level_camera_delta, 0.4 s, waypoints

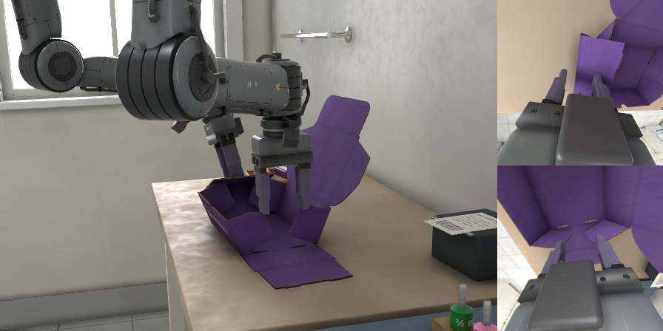R 53 292 1021, 1 100 0, 95 -1 31, 61. L -41 293 1275, 26 95 -16, 26 -23 -94, 50. Base. Camera 1182, -1 21 98, 100 3 0

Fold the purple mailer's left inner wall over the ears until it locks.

R496509498500500501476 L508500477489502498500 B500500500
